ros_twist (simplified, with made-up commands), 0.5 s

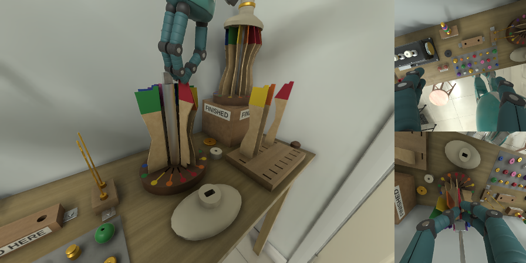R 469 -95 1038, 13 16 -98, -54 84 7, 0, tips 0 -8 145, 12 8 146, -12 7 146. L 340 322 1126, 1 0 -100, 0 -100 0, 126, tips 0 75 145, 12 -74 147, -12 -74 147. Base. Head -19 27. Camera 195 -30 1054, 84 -29 -45, -32 -95 0

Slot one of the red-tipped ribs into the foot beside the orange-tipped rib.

right_twist: {linear: {x: 0.001, y: 0.001, z: -0.012}, angular: {x: 0.00, y: 0.00, z: 0.00}}
right_gripper: {position: 0.000}
right_thumb: {thumb_x: 0.000, thumb_y: 0.000, thumb_z: 0.000}
right_index: {index_x: 0.000, index_y: 0.000, index_z: 0.000}
right_middle: {middle_x: 0.000, middle_y: 0.000, middle_z: 0.000}
left_twist: {linear: {x: 0.000, y: 0.000, z: 0.000}, angular: {x: 0.00, y: 0.00, z: 0.00}}
left_gripper: {position: 0.126}
left_thumb: {thumb_x: 0.000, thumb_y: 0.000, thumb_z: 0.000}
left_index: {index_x: 0.000, index_y: 0.000, index_z: 0.000}
left_middle: {middle_x: 0.000, middle_y: 0.000, middle_z: 0.000}
cmd_vel: {linear: {x: 0.000, y: 0.000}, angular: {z: 0.000}}
head: {pan: 0.00, tilt: 0.00}
